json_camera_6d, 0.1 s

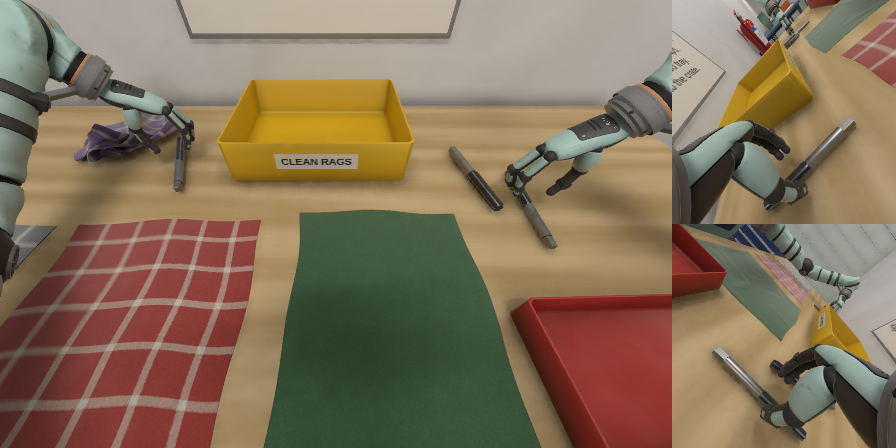R 314 -55 384, 0 64 77, -100 -5 5, 40, tips 13 13 104, 18 66 105, 4 66 105. L -311 -148 459, 0 63 77, -94 27 -22, 40, tips 13 -13 104, 18 -65 105, 4 -66 105. Base. Head 0 28. Camera 298, 0 -63 -77
{"right": {"position": [0.314, -0.055, 0.384], "rotation": [-0.070, 0.768, -0.636, -0.998, -0.053, 0.046], "gripper": 0.040, "thumb": [0.013, 0.013, 0.104], "index": [0.018, 0.066, 0.105], "middle": [0.004, 0.066, 0.105]}, "left": {"position": [-0.311, -0.148, 0.459], "rotation": [0.346, 0.727, -0.593, -0.938, 0.266, -0.221], "gripper": 0.040, "thumb": [0.013, -0.013, 0.104], "index": [0.018, -0.065, 0.105], "middle": [0.004, -0.066, 0.105]}, "base": [0.000, 0.000, 0.000], "head": [0.001, 0.487]}

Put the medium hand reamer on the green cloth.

{"right": {"position": [0.314, -0.048, 0.390], "rotation": [-0.071, 0.768, -0.636, -0.997, -0.053, 0.046], "gripper": 0.040, "thumb": [0.013, 0.013, 0.104], "index": [0.018, 0.066, 0.105], "middle": [0.004, 0.066, 0.105]}, "left": {"position": [-0.308, -0.139, 0.463], "rotation": [0.353, 0.722, -0.595, -0.935, 0.277, -0.220], "gripper": 0.041, "thumb": [0.013, -0.013, 0.104], "index": [0.018, -0.066, 0.105], "middle": [0.004, -0.066, 0.105]}, "base": [0.000, 0.000, 0.000], "head": [0.001, 0.487]}
